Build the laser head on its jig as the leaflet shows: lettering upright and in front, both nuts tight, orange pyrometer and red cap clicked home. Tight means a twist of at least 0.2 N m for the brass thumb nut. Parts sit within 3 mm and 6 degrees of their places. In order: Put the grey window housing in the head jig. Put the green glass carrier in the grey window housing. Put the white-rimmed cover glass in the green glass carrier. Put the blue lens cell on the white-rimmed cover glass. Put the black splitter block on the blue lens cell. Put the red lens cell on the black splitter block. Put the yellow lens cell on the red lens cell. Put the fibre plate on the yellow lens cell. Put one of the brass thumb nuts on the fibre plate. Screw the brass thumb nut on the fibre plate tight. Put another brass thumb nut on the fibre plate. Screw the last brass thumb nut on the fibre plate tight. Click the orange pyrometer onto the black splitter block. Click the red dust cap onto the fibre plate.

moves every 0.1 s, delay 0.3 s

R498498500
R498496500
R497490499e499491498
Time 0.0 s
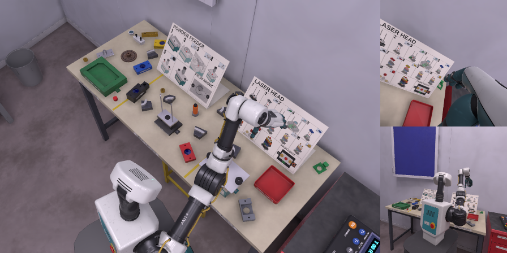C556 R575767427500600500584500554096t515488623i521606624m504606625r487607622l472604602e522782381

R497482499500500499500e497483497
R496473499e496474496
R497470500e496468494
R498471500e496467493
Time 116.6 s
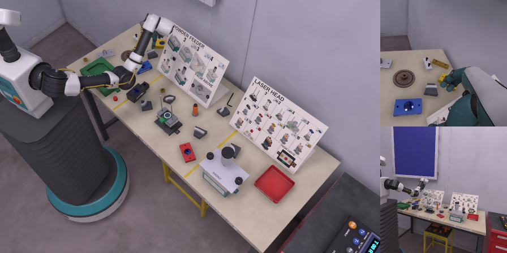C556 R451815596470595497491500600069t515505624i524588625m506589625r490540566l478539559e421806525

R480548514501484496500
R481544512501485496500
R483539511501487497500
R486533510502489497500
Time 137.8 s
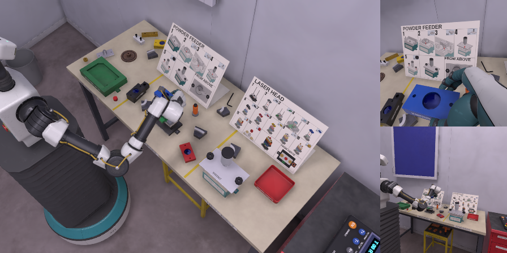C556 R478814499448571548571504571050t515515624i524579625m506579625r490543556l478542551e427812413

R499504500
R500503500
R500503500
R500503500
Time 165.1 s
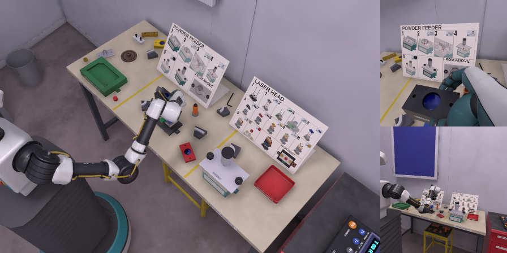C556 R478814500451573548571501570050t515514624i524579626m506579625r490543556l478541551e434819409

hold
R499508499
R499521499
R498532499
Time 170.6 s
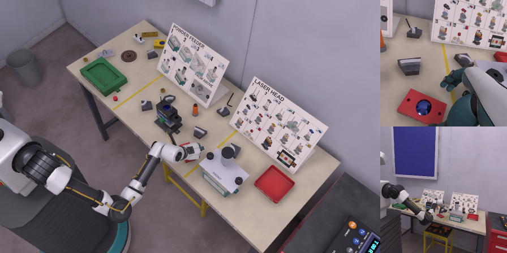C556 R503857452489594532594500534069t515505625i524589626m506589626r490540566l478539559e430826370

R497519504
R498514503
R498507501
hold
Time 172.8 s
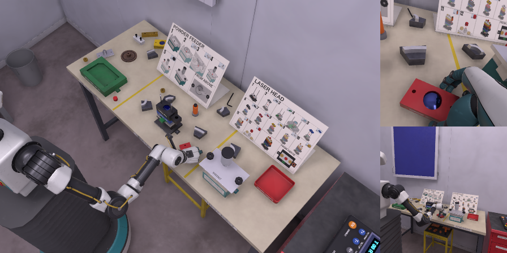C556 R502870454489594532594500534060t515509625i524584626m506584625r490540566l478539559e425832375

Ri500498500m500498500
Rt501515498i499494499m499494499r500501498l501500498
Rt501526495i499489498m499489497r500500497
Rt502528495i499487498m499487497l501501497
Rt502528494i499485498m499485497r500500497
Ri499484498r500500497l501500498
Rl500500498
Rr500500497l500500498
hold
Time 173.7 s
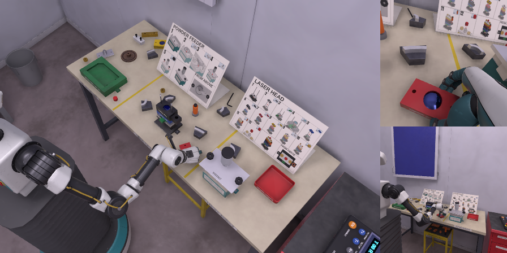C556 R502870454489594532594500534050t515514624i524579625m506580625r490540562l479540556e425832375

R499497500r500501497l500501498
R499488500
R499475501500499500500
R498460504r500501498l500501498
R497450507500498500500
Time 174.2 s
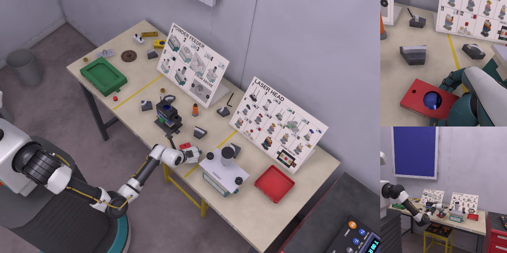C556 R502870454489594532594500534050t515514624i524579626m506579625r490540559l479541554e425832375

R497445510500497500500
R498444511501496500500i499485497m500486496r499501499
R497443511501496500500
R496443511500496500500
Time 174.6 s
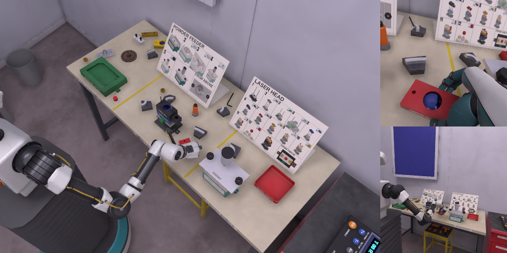C556 R501855456488594532594500535050t515514624i524579626m506579625r490541557l478542551e430827375

R496442511500496500500
R497443512500495500500
R496444514501495500500
R495449518501494500500
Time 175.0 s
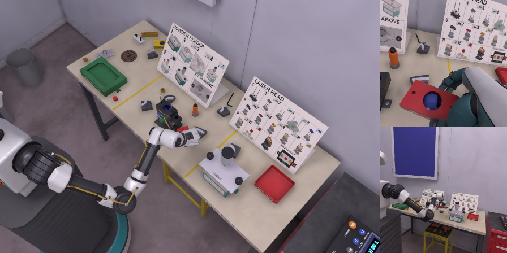C556 R501836460487594532592500540050t515513624i524578625m506579625r490542556l478542551e435822378

R493463530501490501500
R490479543501485501500
R489492548501484501500
R490496546501485500500
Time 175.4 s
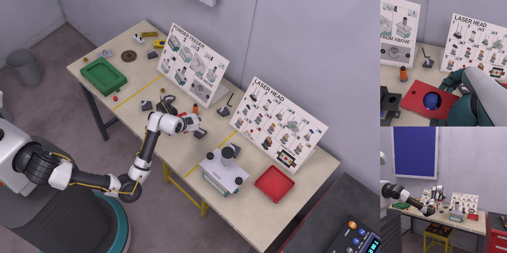C556 R499813467484594531588500547050t515513624i524578625m506579625r489542556l478542551e441814395

R491497538501487500500
R492497530502489500500
R495497516t503529494r500501500
R497497506
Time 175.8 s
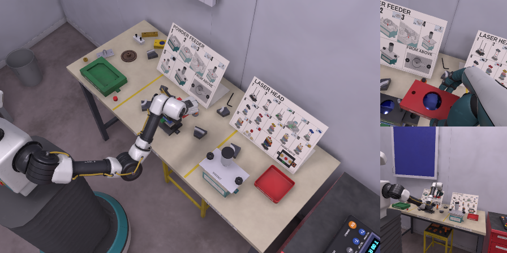C556 R495810486476593527576501565050t515513624i524578625m506579625r489542556l478542551e438810415

R498497500500500500500
hold
hold
R488499505501500501500
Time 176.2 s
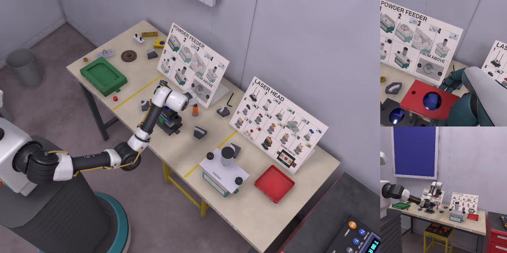C556 R494810492474593527571500571050t515513624i524578625m506579625r490543556l478542551e437808419

R477501510501500502500
R470502514500500503500
R471501514500501503500
R474501512
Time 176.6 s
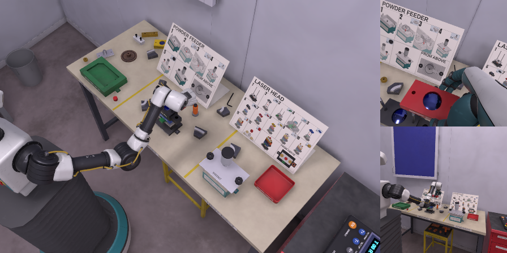C556 R490811494472592527570501571050t515513624i524578625m506579625r490543556l478542551e435810420

R478502510501500502500
R484504506
R490506503500500501500
R495504501500500501500
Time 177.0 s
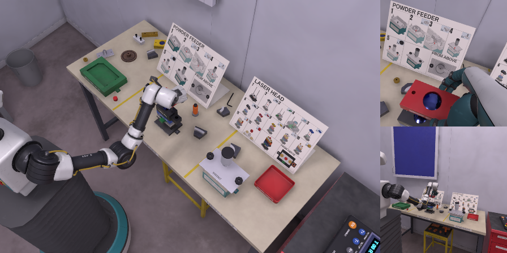C556 R480812499470591527571503570050t515513625i524578625m506579625r490543556l478542551e429814423

hold
hold
hold
Rt504529494i498486498
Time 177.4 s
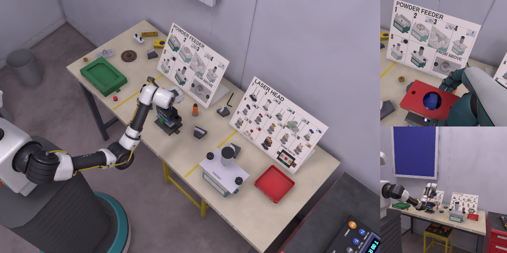C556 R477815500468591527571504570050t515513624i524578625m506579625r490543556l478542551e428816424

hold
R498496500
hold
hold
hold
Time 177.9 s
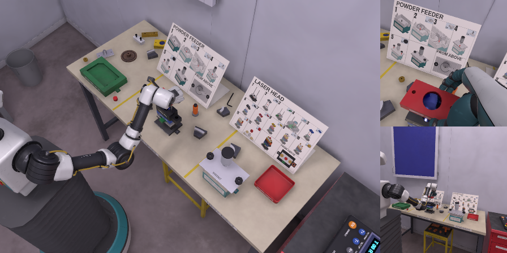C556 R477815500468591527571504570050t516513625i523579626m506579625r490543556l478542551e428816424

hold
R498498499501498500500
R498500499502497500500
R499502499
R499503499
R500503499t501529493m500487497
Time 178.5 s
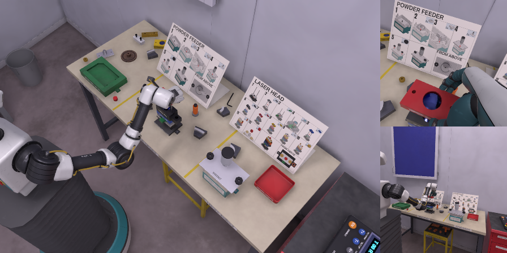C556 R477814500468591527570503571050t516513625i523579626m506579625r490543556l478542551e428816424

R500503500
R500503500
R499504499
R498504499500500498500
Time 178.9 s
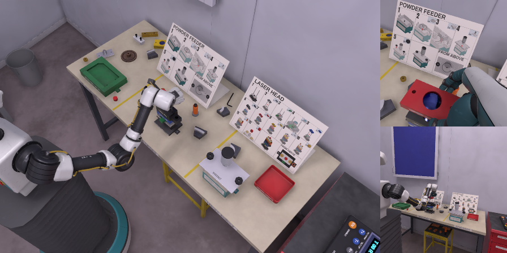C556 R478817500467590528569503572050t516514624i523579626m506579625r490543556l478542551e428817422

R497504499500500496500
R496501499500500495500
hold
hold
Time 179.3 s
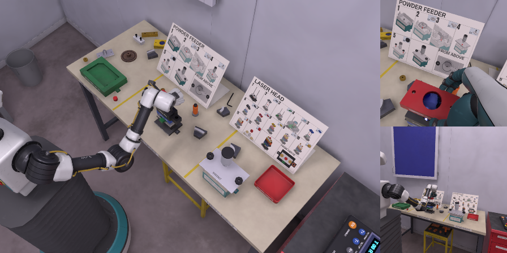C556 R478819500469591528569501572050t516514624i523579626m506579625r490543556l478542551e427819421

R498498500
hold
hold
hold
R498507499
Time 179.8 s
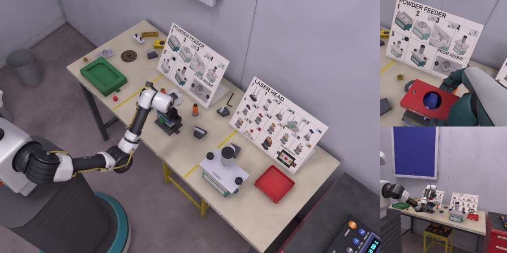C556 R477820500472592528569499572050t516514624i523579626m506579625r490543556l478542551e426820421

R498517499
R498523499t500528494i500485498
R499521500500500499500
R499517499
R498512499
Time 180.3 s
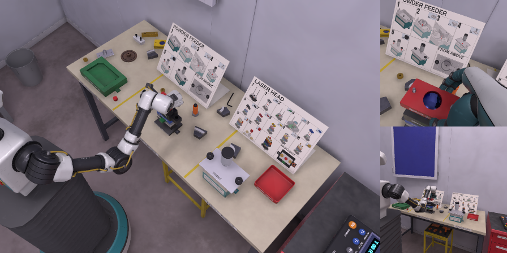C556 R477825500472592528569499572050t516514624i523579626m506579625r490543556l478542551e424822419

R498505500
hold
R498498499
hold
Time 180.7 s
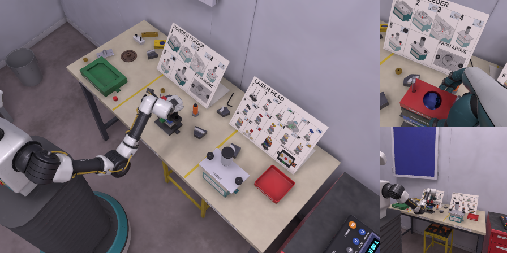C556 R477832500473592528569499572050t515514624i524579626m507579625r490543556l478542551e423825418

hold
Rt500514498i499492499m500493499
Rt499500500i500499500m500499500
Rt500498500i500502500m500502500
Rt500496500i500504500m500504500
R498499500t500490500i500510500m500510500r500499502l500499501
Rt500491500i500510500m500510500r500498504l501498505
Rt500495500i500505500m500505500r500499503l500499503
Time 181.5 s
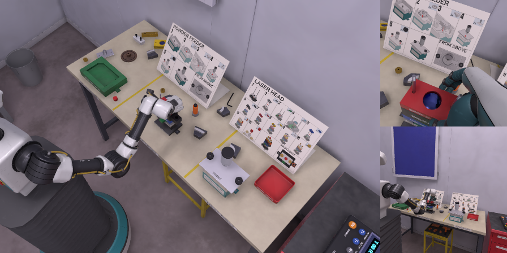C556 R477832500473592528569499572053t515512624i524581626m507581625r490543556l478542551e423825418

Ri500500499r500499506l501498506
Rt500501500m500498500
Rt500501500i500499500r500499505
Rr500500502l500500502
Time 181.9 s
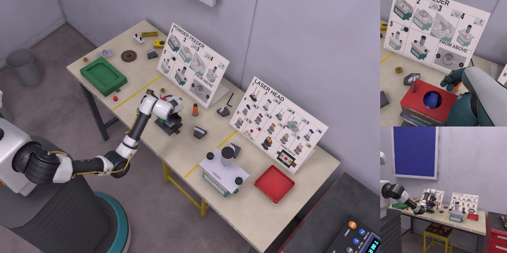C556 R477833500473592528569499572071t515504624i524590626m507590625r490541560l478540554e423825418

Rr500500502
R501493497
R506485492
R512475487499500499500
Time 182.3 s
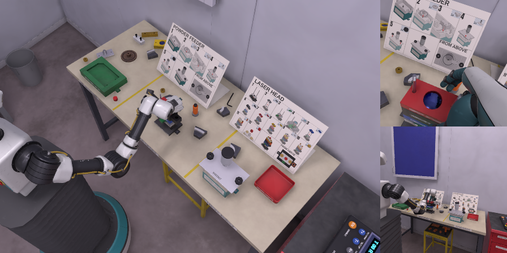C556 R477833500473592528569499572069t515505624i524589626m507589626r490540565l478539559e423825418

R517467482498500498500
R519460480497500496500
R520456479495499494500
R519457481493498493500
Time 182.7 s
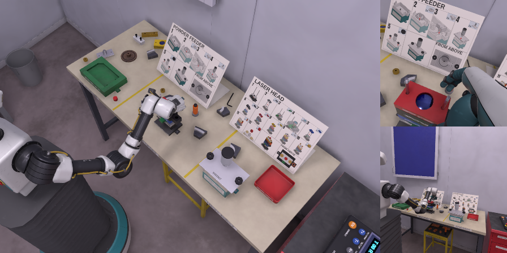C556 R482825495474593527569499572069t515505624i524589626m507589626r490541566l478539559e428821416

R517460482493498493500
R514465484494498494500
R513470486495499495500
R509478490496499496500
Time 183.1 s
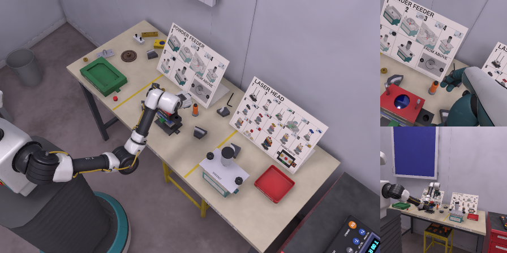C556 R490810488481596520568498573069t515505624i524589626m507589626r490541566l478539559e434814417

hold
hold
hold
hold
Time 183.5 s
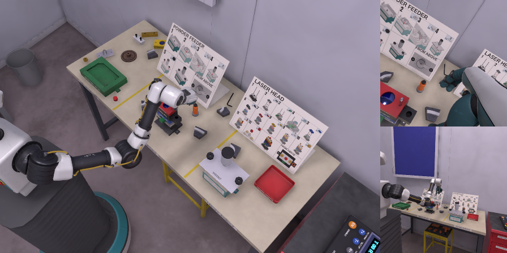C556 R495800483487598514566499575069t515505624i524589626m507589626r490541566l478539559e438805420

hold
R498498499 B503501502
B507504506
B512507511
B517509515
B522511519
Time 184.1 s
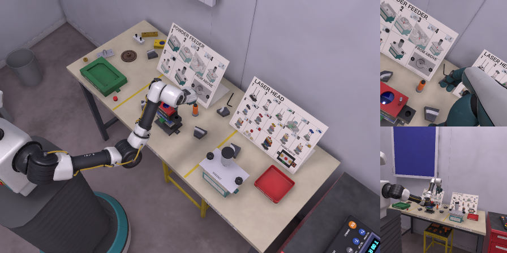C556 R495800484487598514566499575069t515505624i524589626m507589626r490541566l478539559e438805422

B527514523
B531517526
B534519529
B537521533
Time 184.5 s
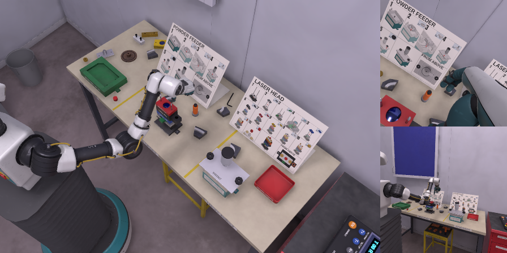C556 R491800502486598513562499578069t515505624i524589626m507589626r490541566l478539559e438805439

R498498501 B540522535
B542523537
B544524538
B546525540
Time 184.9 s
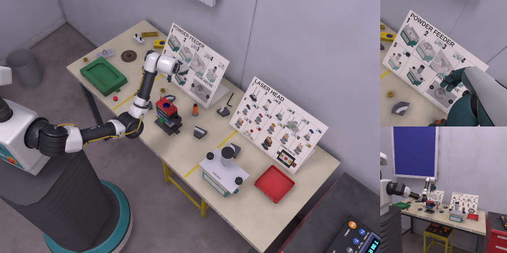C556 R482800534485598511555499584069t515505624i524589626m507589626r490541566l478539559e435805468

B546526540
B546526541
B546526541
B546526540
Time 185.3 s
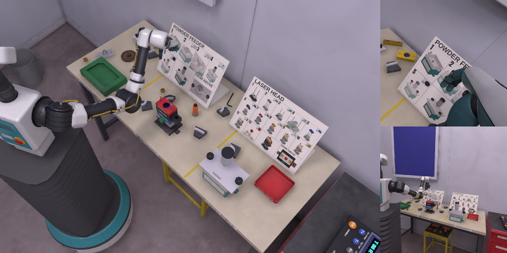C556 R467800573484598509544499590069t515505624i524589626m507589626r490541566l478539559e427805502

B543524537
B542523537
B539521534
B537520532
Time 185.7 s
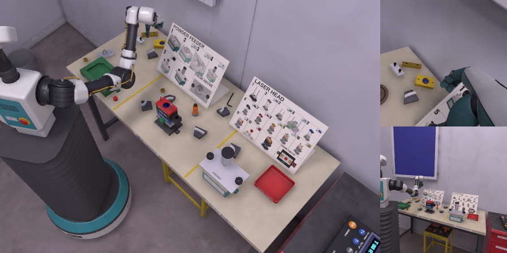C556 R445800612483598507533499594069t515505624i524589626m507589626r490541566l478539559e415805536

B533518529
B529516526
B525514522
B520511517
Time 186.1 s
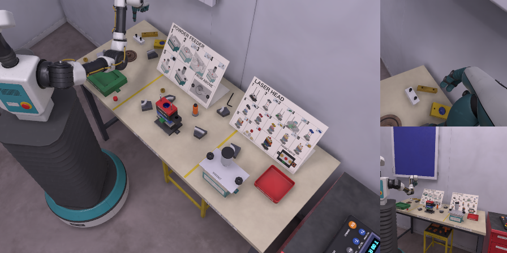C556 R424800641482598505523499597069t515505624i524589626m507589626r490541566l478539559e403805561

B516508513
B511505510
B506503505
hold
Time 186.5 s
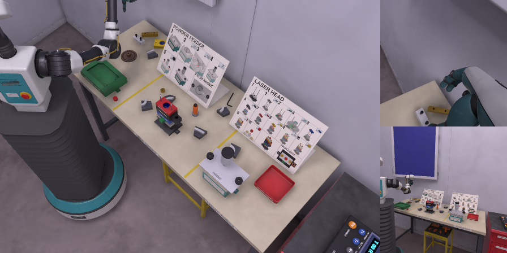C556 R410800658482598504517499599069t515505624i524589626m507589626r490541566l478539559e395805575

hold
hold
hold
hold
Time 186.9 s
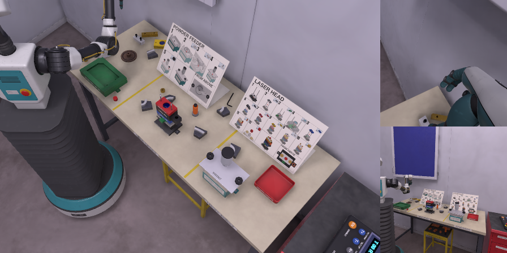C556 R407800662482598504516499599069t515505624i524589626m507589626r490541566l478539559e394805578

hold
hold
hold
hold
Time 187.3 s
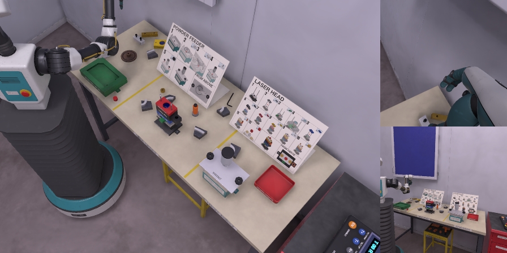C556 R407800661482598504516499599069t515505624i524589626m507589626r490541566l478539559e393805578

hold
hold
R512491497499500495500
R526486495498499490500
R540487492498498486500
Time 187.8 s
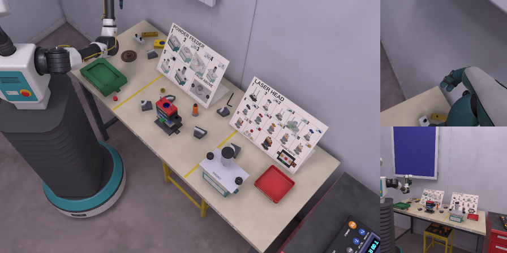C556 R407800661482598504516499599069t515505624i524589626m507589626r490541566l478539559e393805578

R547494489497497483500
R550501487497497481500
R549507488498497481500
R544520489498498483500
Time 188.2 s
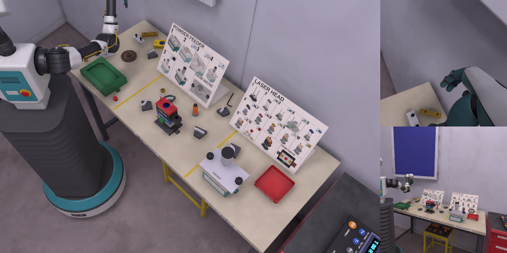C556 R420797660496600501514499599069t515505624i524589626m507589626r490541566l478539559e397799579

R538532490498498485500
R535541491498498486500
R533543492499497487500
R525546494500498490500
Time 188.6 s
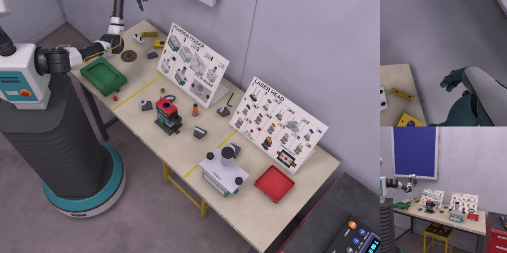C556 R438801656517598499510499599069t515505624i524589626m507589626r490541566l478539559e402800575

R516549495500499493500
R507553497
R501554498500500498500
R498550499
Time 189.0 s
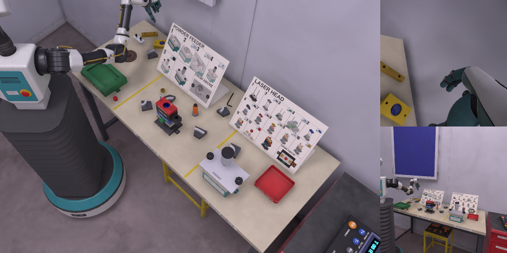C556 R453821653535594498507500600069t515505624i524589626m507588626r490541566l478539559e406811564

R498545499
R499536499
R499529499
R499516499
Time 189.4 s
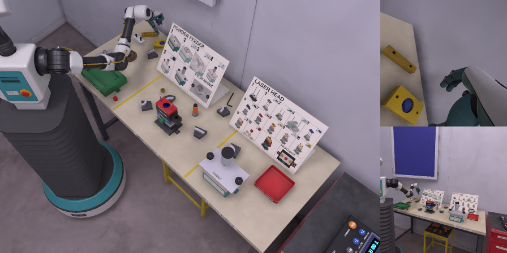C556 R454841653537593497507500600069t515505624i524589626m507588626r490541566l478539559e405817560

hold
hold
hold
R500511499
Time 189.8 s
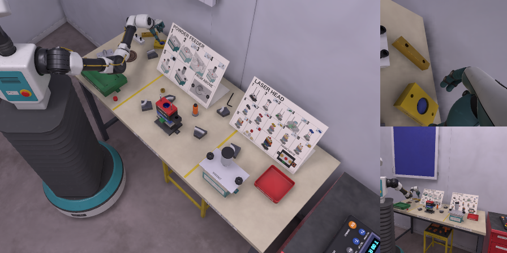C556 R455853653537593497507500600069t515505624i524589626m507588626r490541566l478539559e403820559

R502524499
R503530499
R503526499
R503521498
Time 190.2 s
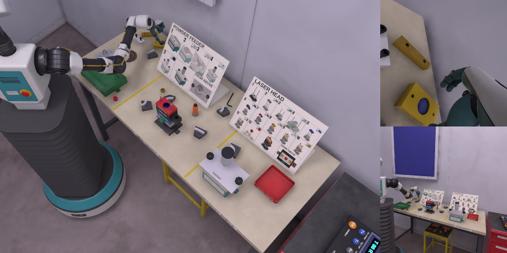C556 R455855653538593498507500600069t515505624i524589626m507588626r490541566l478539559e402820559

R502515498
R501506499
hold
R499498499
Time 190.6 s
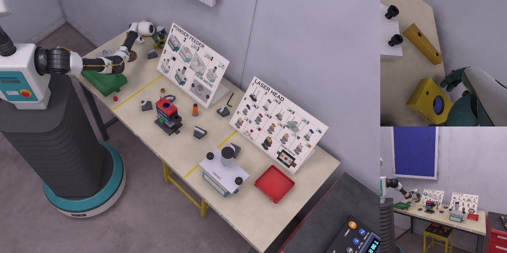C556 R456867653537593497507500600069t515505624i524589626m507588626r490541566l478539559e400821560

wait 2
Rt500505500i500496500m500495500
hold
Rt500505500m500495500
Rt500505500i500496500m500495500
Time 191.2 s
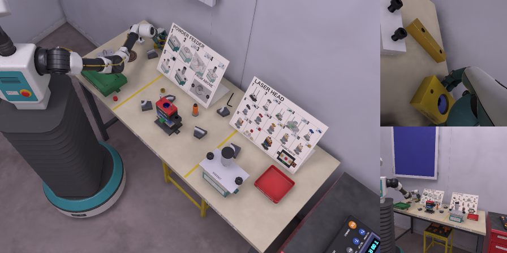C556 R457869653537593497507500600069t515505624i524589626m507588626r490541566l478539559e400821560

Rt500505500i500496500m500495500
Ri500496500m500495500
Rt500504500i500496500m500500499
Rt500499500i500495500
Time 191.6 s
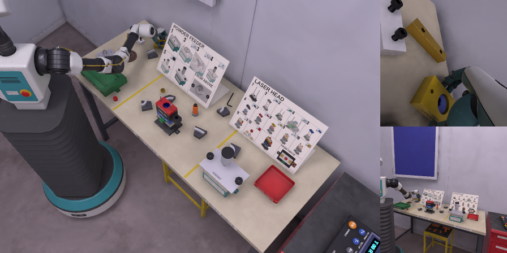C556 R457869653537593497507500600057t515511624i524583626m507582626r490541566l478539559e400821560

Rt500505500i500497500m500496499
Rt501518498i499492499m499489498r500500498l501500498
Rt502531494i499486498m499484497r500500497
Rt502534492i498484497m499484496l501501497
Rt503534491i499483497m500482496r500500497
Rr500500497l501500498
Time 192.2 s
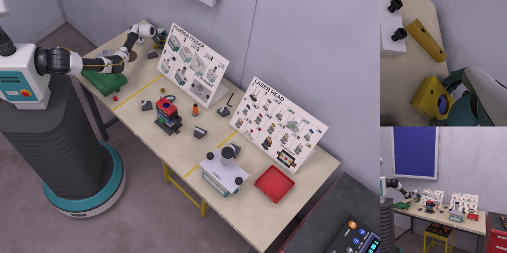C556 R457869653537593497507500600051t515514625i524580626m506580625r490541565l479539558e400821560

Ri499483497l500500498
Rr500500497l500500498
hold
R499496499r500501497l500501498
R499486499
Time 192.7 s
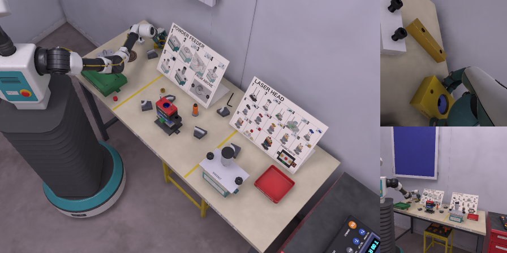C556 R457869653538593497507500600050t516515624i524579626m507580625r490540560l479540554e400821560

R499474498
R500458497t501534491m499482495r500501498l500501498
R500448496
R501442495500501500500
R501441495
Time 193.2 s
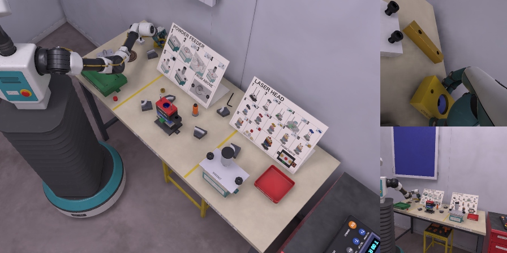C556 R457865653537593497507500600050t516515624i524579626m507579625r490541558l478541553e401821559

R501441495500501500500
R502440495500501500500
R502440494
R502440494500501500500
